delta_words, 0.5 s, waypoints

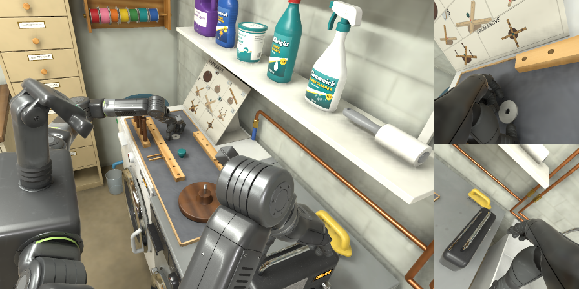R 149 429 311, 0 100 0, 90 0 44, 96, tips 15 -12 123, 21 106 124, 4 106 125, -13 107 122, -28 104 102. L -134 752 1132, 0 100 0, -53 0 -85, 31, tips 16 -15 108, 16 -79 108, 6 -44 74, -10 -40 66, -22 -39 60. Base. Camera 762, 4 57 82, 100 -8 0

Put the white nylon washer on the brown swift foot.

R right 0 L down 3 near 1 open 1t500500500i500500500m500500501r501500500l500500500 B500500500
